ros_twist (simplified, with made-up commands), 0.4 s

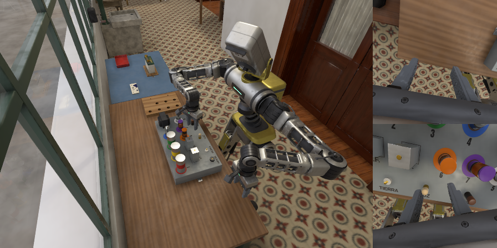R 337 -59 159, 0 1 -100, 35 -94 -1, 46. L 324 403 207, 0 0 -100, -6 -100 0, 60. Base. Camera 697 768 1020, -27 -68 -69, -92 38 -2

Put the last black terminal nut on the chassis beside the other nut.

right_twist: {linear: {x: 0.057, y: -0.218, z: 0.039}, angular: {x: 0.00, y: 0.00, z: 0.33}}
right_gripper: {position: 0.046}
left_twist: {linear: {x: 0.000, y: 0.000, z: 0.000}, angular: {x: 0.00, y: 0.00, z: 0.00}}
left_gripper: {position: 0.060}
cmd_vel: {linear: {x: 0.000, y: 0.000}, angular: {z: 0.000}}
